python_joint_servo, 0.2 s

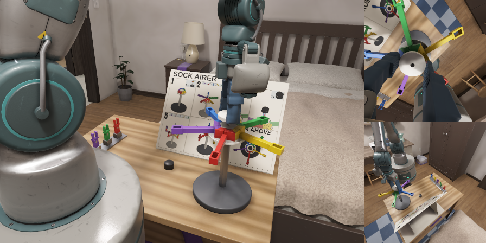R joints 12 19 123 -8 42 -141, 416 -118 257, -7 -7 -99, -70 -71 10, 56. Torso joints 249. Camera -121 -410 543, 69 58 -44, 65 -76 1
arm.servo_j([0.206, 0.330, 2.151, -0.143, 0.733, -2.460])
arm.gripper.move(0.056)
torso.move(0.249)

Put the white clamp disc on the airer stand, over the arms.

arm.servo_j([0.206, 0.340, 2.152, -0.145, 0.721, -2.458])
arm.gripper.move(0.048)
